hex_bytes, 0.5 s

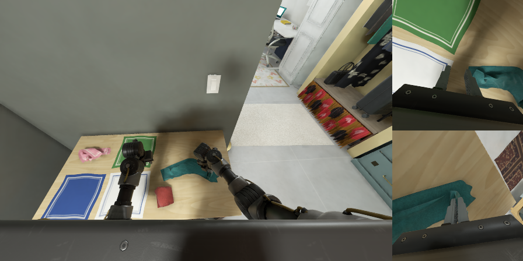R 91 811 304, 28 95 -15, 82 -32 -47, 4. L -291 729 325, -3 99 14, 97 0 23, 33. Base. Head 0 52. Camera 1632, 0 79 61, 100 0 0

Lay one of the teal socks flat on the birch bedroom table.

80270A8226668017FDFFF800800800800800800B27800800800800800
